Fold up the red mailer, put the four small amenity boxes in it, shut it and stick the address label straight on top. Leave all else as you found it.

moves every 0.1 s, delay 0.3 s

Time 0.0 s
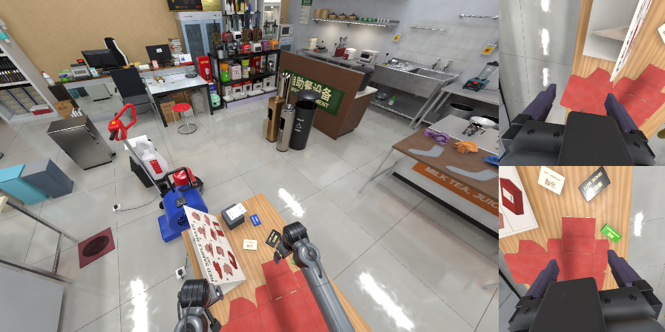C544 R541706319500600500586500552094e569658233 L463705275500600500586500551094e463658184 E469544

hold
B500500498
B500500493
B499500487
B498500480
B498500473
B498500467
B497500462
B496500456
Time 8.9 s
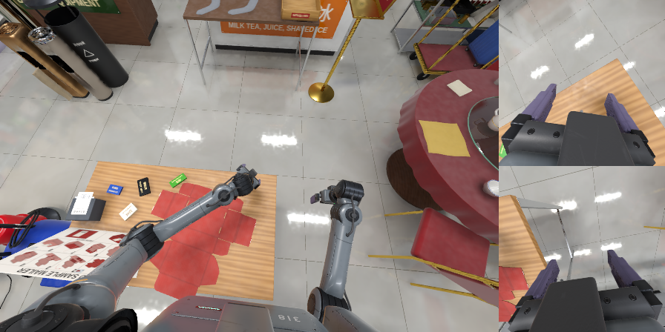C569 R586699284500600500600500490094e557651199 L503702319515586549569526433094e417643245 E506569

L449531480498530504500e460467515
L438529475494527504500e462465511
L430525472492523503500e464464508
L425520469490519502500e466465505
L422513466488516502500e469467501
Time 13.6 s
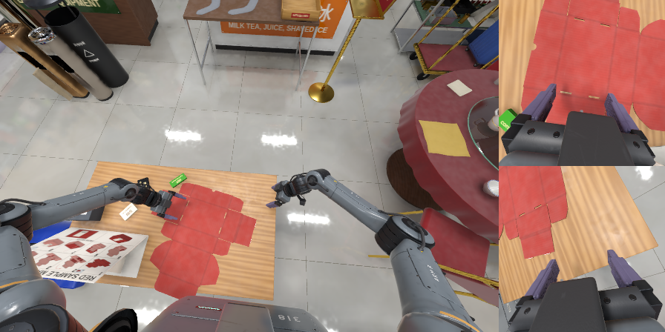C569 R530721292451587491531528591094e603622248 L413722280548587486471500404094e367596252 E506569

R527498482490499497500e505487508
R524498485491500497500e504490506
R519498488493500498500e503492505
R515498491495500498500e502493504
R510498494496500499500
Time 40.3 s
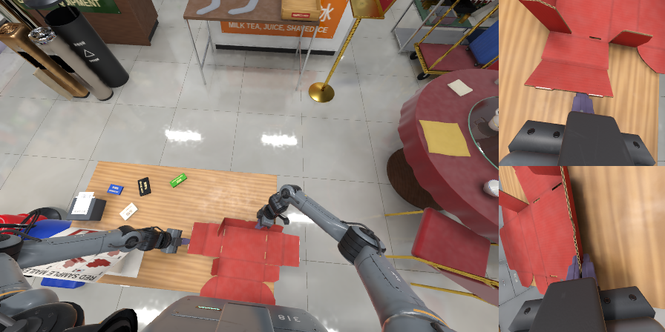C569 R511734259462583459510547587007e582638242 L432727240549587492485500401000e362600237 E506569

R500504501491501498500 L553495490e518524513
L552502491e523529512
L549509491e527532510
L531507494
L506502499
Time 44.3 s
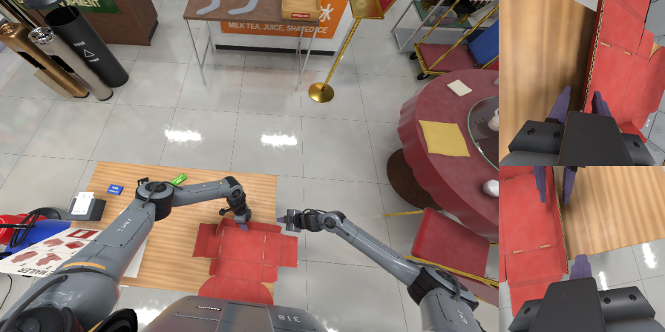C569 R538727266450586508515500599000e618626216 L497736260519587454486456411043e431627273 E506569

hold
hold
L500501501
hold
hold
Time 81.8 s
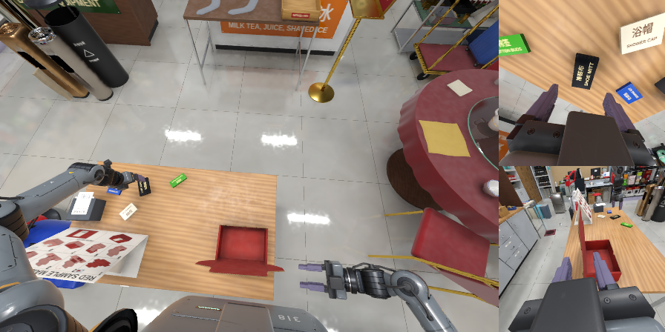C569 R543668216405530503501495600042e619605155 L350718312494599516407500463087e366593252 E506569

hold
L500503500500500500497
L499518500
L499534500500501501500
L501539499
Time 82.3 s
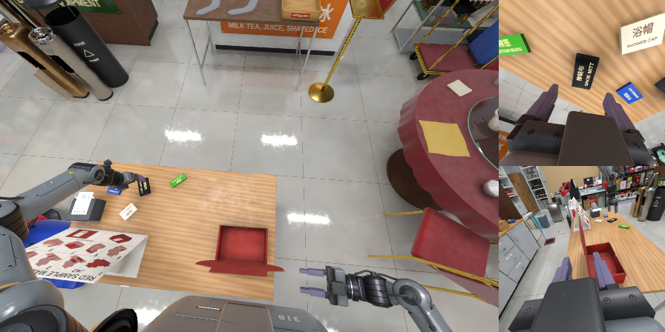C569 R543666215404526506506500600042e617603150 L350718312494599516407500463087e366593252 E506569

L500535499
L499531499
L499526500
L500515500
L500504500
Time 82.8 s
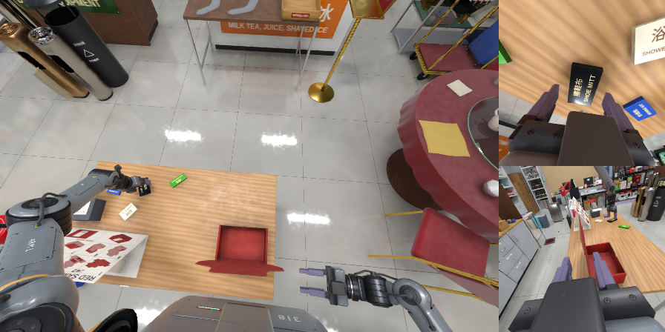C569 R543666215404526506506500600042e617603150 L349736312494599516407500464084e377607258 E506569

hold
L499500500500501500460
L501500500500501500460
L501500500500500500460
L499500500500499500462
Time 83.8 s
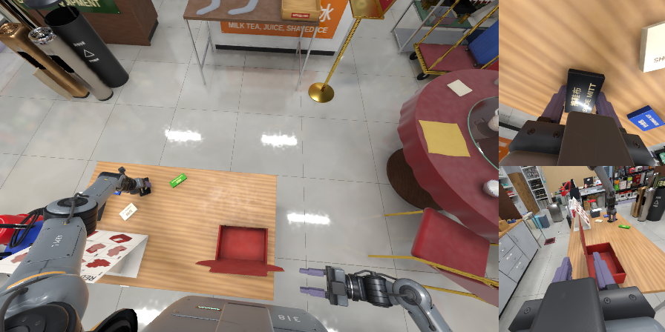C569 R543666215404526506506500600042e617603150 L349741312493598516407500464056e386616260 E506569

L498467500
L500465500
L501478500500501499500
hold
hold
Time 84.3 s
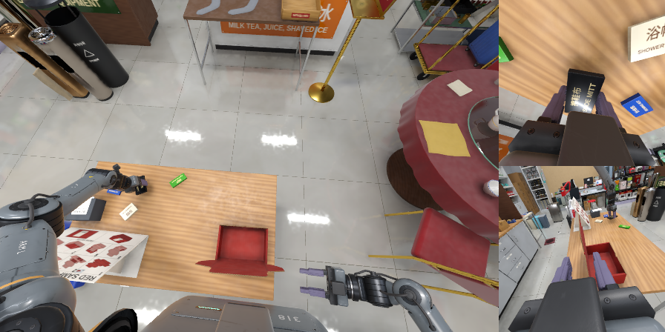C569 R543666215404526506506500600042e617603150 L349730312493598516407499464056e375605257 E506569

L501501500
L502497499
L513482494
L526468488
L536468484500501499500
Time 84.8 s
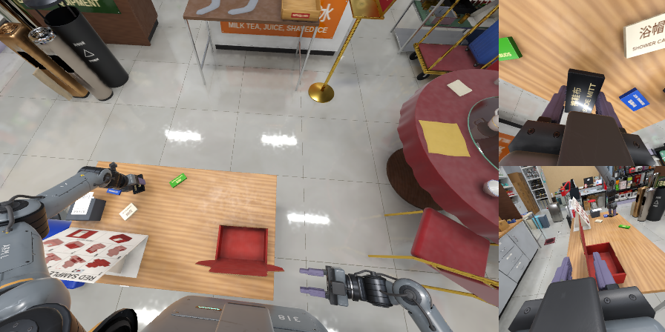C569 R543666215404526506506500600042e617603150 L349726312494598516406500465056e370600255 E506569

L544476481500503498500
L548487478499504498500
L549495477499505498500
L550499478499505498500e499498499
L550499478499505498500e500499501
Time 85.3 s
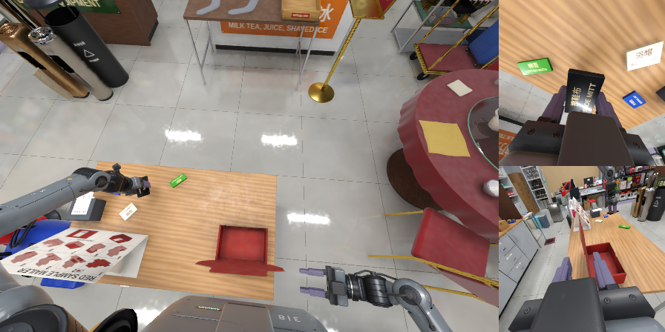C569 R543666215404526506506500600042e617603150 L368712304495598517405501468056e361587245 E506569

L550499478500505498500e501501502
L549500476499505498500e502505502
L550499477499505498500e504508505
L550499477499505498500
L550499478499505498500
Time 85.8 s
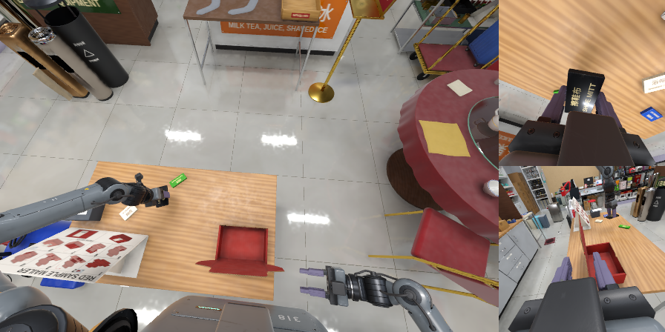C569 R543666215404526506506500600042e617603150 L393711292499599516403503476056e360586244 E506569

L549500477499505498500
L550500477500505498500
L550500477500505498500
L549500477499505498500
L549500477499504498500e521521518
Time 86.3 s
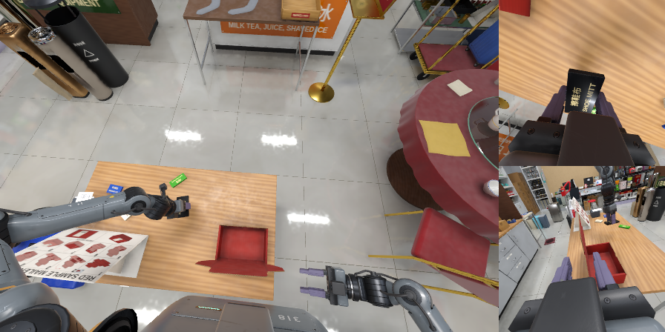C569 R543666215404526506506500600042e617603150 L424711278505599514401507486056e363592248 E506569

L549501478499504499500e526524520
L550501478500504499500e529526519
L550502477500504498500
L549502477499503498500
L549502477499503499500
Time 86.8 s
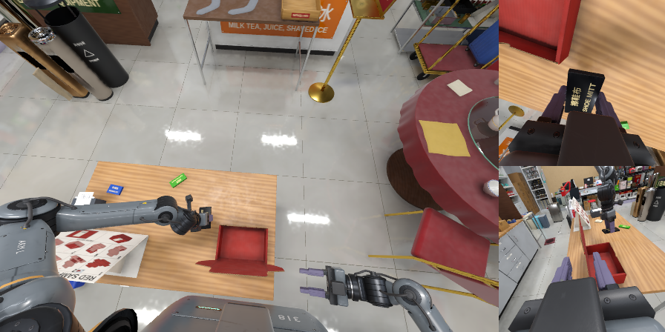C569 R543666215404526506506500600042e617603150 L451711265509599512401510495056e374604257 E506569

L549502478500504499500
L550502477500504499500
L549502477499503499500
L549502478499503499500
L547506478500503500500
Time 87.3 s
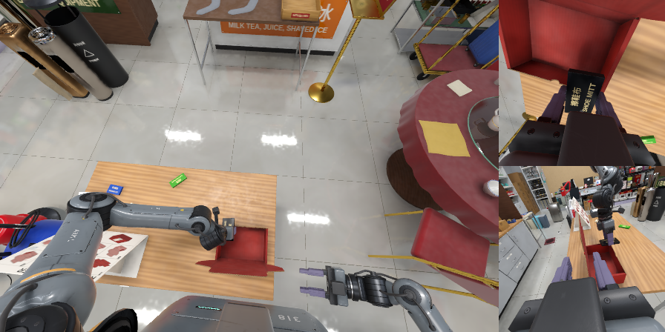C569 R543666215404526506506500600042e617603150 L476712254512599511401512501056e394620264 E506569

L537520482500502503500e547519494
L525535488500501506500e543515493
L511545494501500508500e535512492
L501548497501500508500
L497540500500500505500
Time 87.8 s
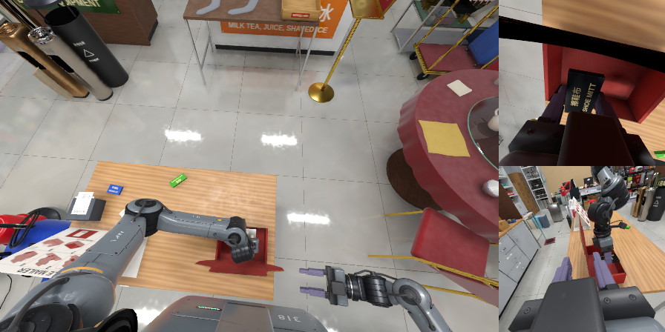C569 R543666215404526506506500600042e617603151 L503719241511599510401510507056e421635262 E506569

L498529502500500502516
L499515501
L500504499
hold
hold
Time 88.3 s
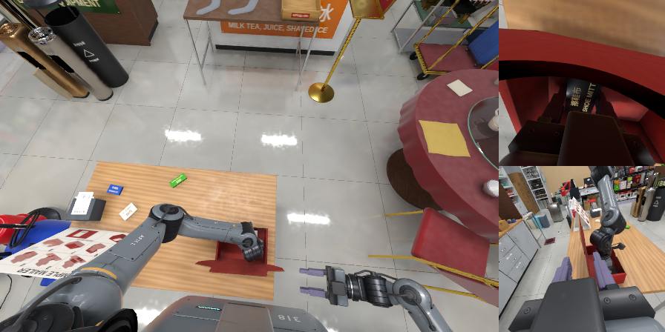C569 R543666215404526506506500600042e617603150 L504739241500599511400500507056e436639258 E506569

hold
hold
hold
L501483500500500499500
L501464500500500497500
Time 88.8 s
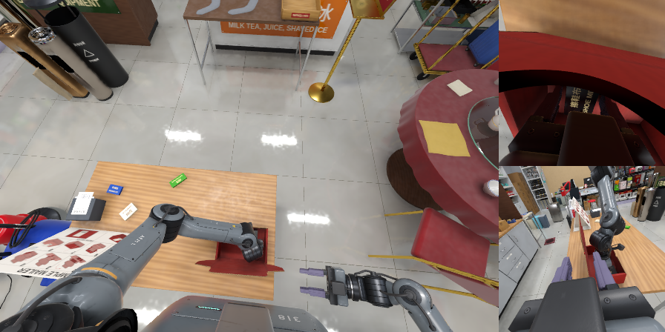C569 R543666215404526506506500600042e617603150 L504741240501599511400500507072e436639258 E506569

L501454501499500494500
L499452501499501492512
L487457504500502493500
L472466507499503494500
L458481509499504497500
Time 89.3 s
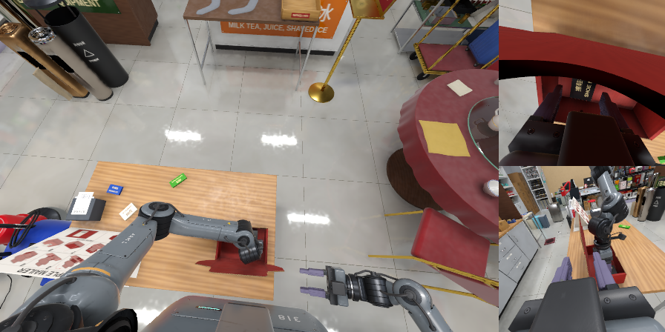C569 R543666215404526506506500600042e617603150 L505724241508599510400507507072e429637260 E506569

L451493511500504500500
L449498511500505501500
L448498511499505502500
L447498511499504502500
L448499511500504501500e456466491
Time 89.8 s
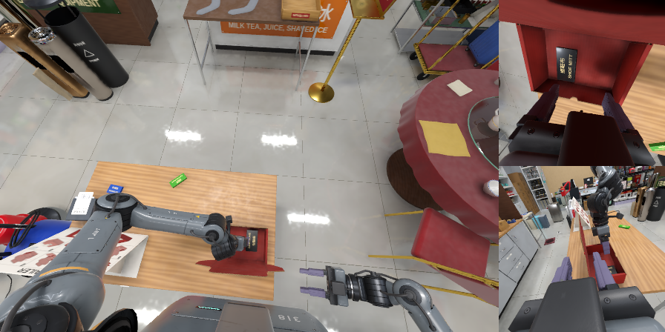C569 R543666215404526506506500600042e617603150 L485712245514599508402513513084e405627265 E506569

L449499511500505501500
L449498512499505501500
L448499511499504501500
L448500511500504501500
L449501511500505502500
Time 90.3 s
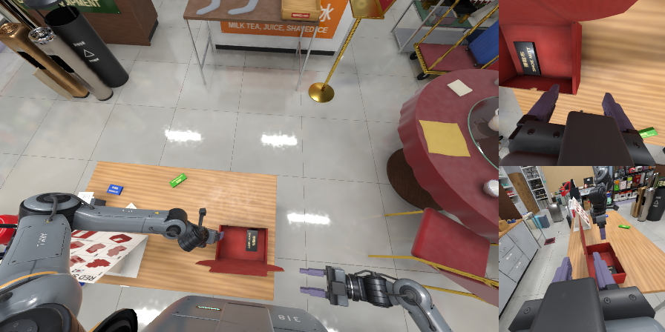C569 R543666215404526506506500600042e617603150 L456711251512599506403511522084e380608261 E506569

L449501512500506502500
L449502512500506502500
L448503511499506502500
L449504511499506501500
L448504512500506502500
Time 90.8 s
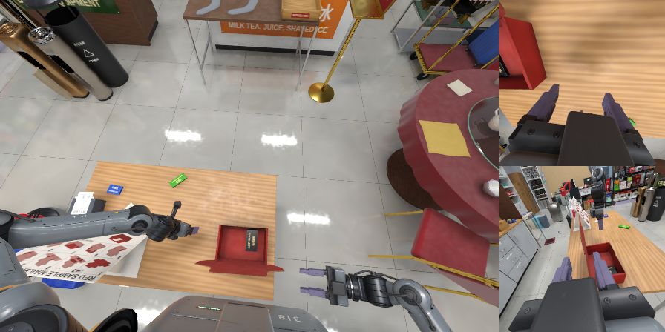C569 R543666215404526506506500600042e617603150 L427711258510599505406508532084e363592248 E506569

L448504512500506502500
L449504511500506502500
L449504511500505502500
L449504511499505502500
L449504512499506502500
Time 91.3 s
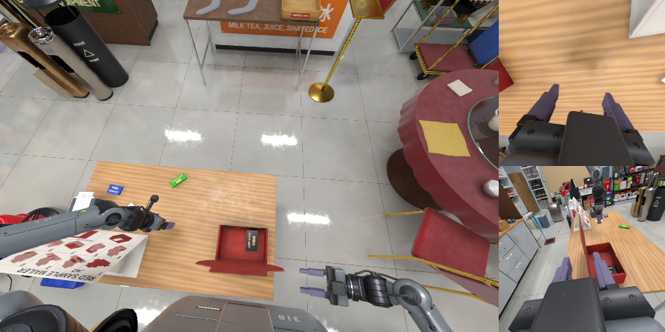C569 R543666215404526506506500600042e617603150 L401713264508600503409506542084e357583238 E506569

L448504512500506502500e500496502
L449504511500506502500
L449503512500507502500
L449504510499506502500
L449504511499506502500
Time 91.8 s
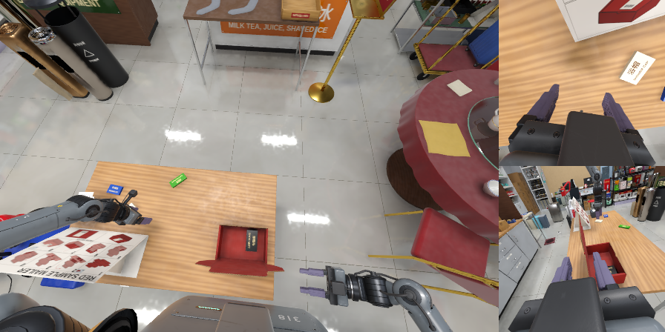C569 R543666215404526506506500600042e617603150 L369716270504600501415503553084e356580235 E506569

R500500500 L449504512500506502500
L452503511500506502500
L471502506
hold
hold
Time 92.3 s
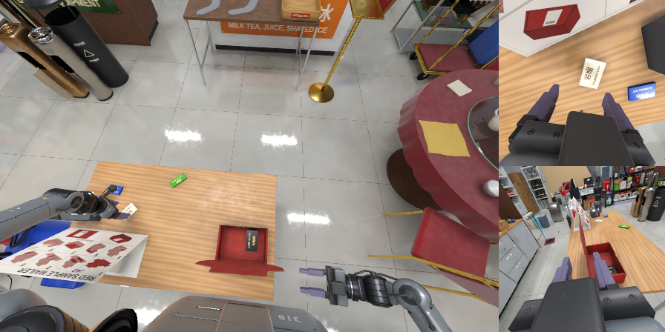C569 R543666215404526506506500600042e617603150 L340718277501600500422501563084e358584240 E506569

L500500500
L499503500500500501497
L500518499500501501497
L501534497
L502539497500501500500
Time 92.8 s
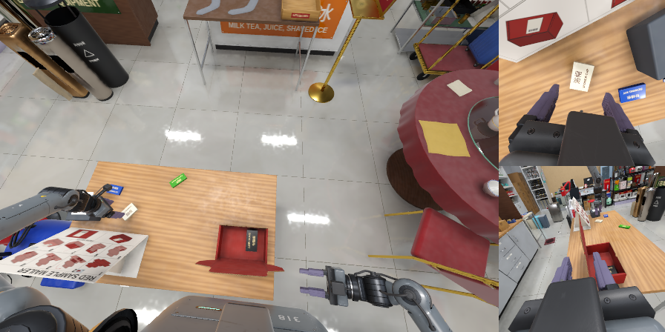C569 R543666215404526506506500600042e617603150 L335719278500600500423500564084e359586242 E506569

L501536497
L500531499
L500525499
L500514500
hold
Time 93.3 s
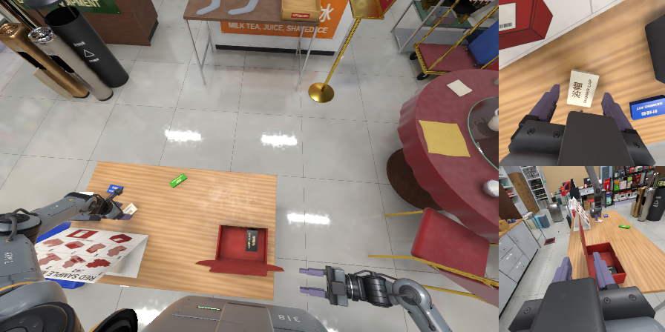C569 R543666215404526506506500600042e617603151 L336736277500600499424501565081e367601248 E506569

L499500501
L500500500501501500460
hold
L500500500500500500500
hold
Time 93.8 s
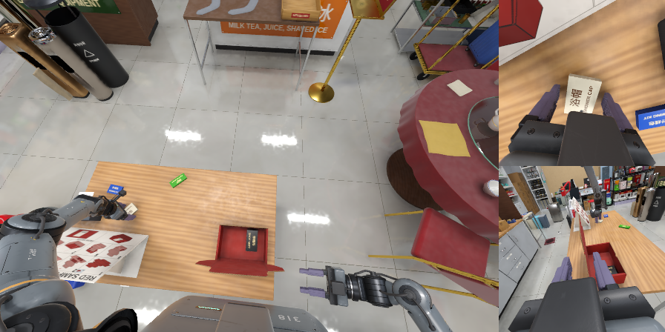C569 R543666215404526506506500600042e617603151 L336741277500600500424500565081e372609249 E506569

L500500500
hold
hold
hold
L500498500
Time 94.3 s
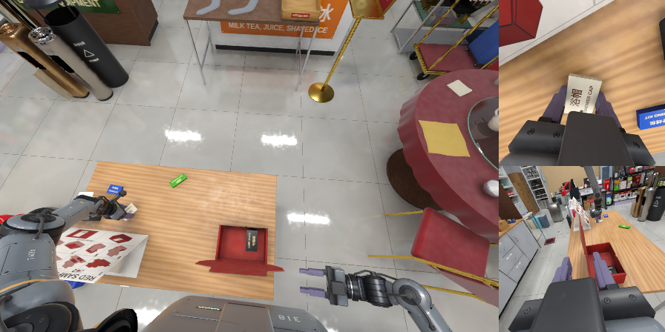C569 R543666215404526506506500600042e617603151 L336742277500600500425500566054e372609248 E506569

L500488500
L500476500
L498467500
L500465500
L501478500
hold
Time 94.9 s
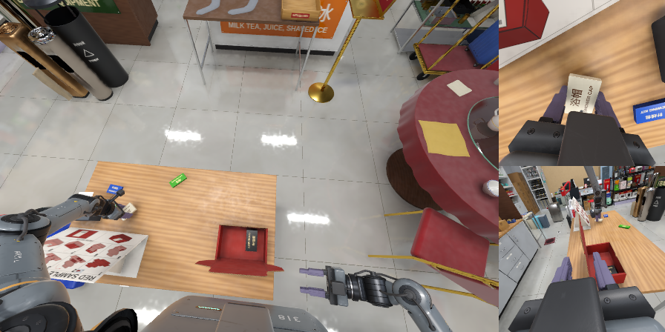C569 R543666215404526506506500600042e616603151 L336738277500600500425500566053e368602247 E506569

hold
hold
L512482497
L527465493500499500500
L536466490499497499500
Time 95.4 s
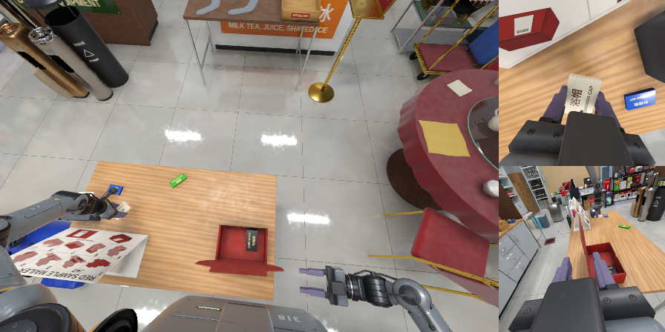C569 R543666215404526506506500600042e617603151 L336727277500600500425500566053e362592245 E506569

L544476488499496498500
L549487488499494498500
L550495487499493498500
L551499487499493498500
L551499486499492498500
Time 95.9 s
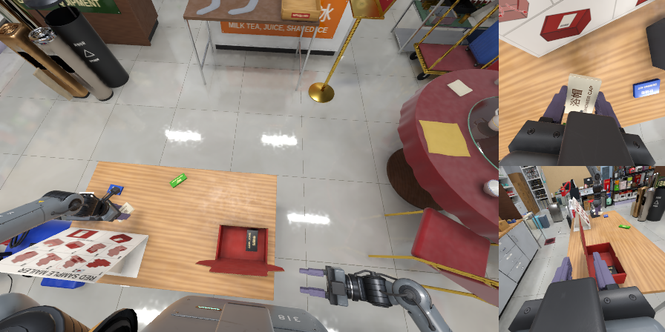C569 R543666215404526506506500600042e617603151 L351713273501600500422501563053e355579234 E506569

L551499486499492498500
L551499487499493498500e502504507
L551500487499493498500e503505511
L550499487500493498500e505508512
L551499487500492498500
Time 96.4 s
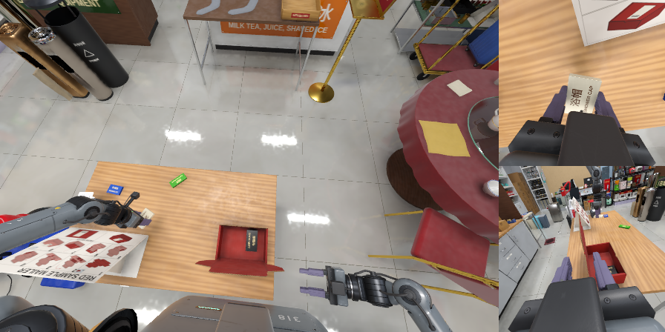C569 R543666215404526506506500600042e617603151 L377712266504600499415504552053e355578233 E506569

L551500487499492498500
L550500486499493498500
L550499487499493498500
L551499487499493499500
L551500487499493499500e519523526
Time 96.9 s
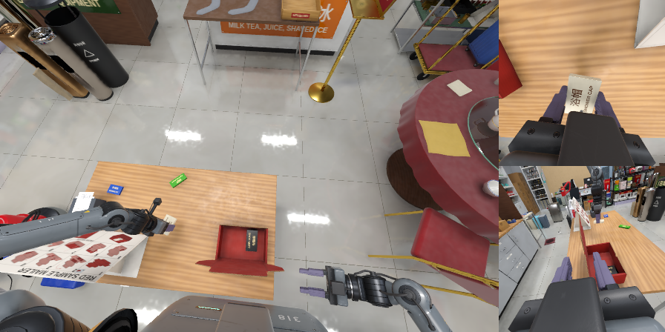C569 R543666215404526506506500600042e617603151 L408711258508600498408508537053e358584240 E506569

L551501486499493498500e522524526
L550501487500494498500e525526525
L550501487500494499500e529529523
L551502487499494499500e533531522
L551502487499494499500e537532520
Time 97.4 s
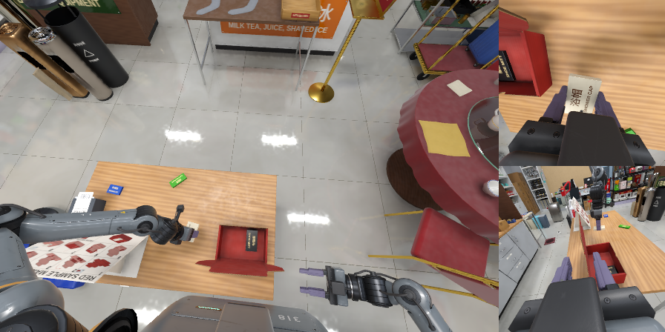C569 R543666215404526506506500600042e617603151 L437711250511599498404511524053e367596252 E506569

L550503487500495499500e540532517
L550504487500495499500e543531514
L548508488499495500500
L535523491500496503500
L521538494501497506500
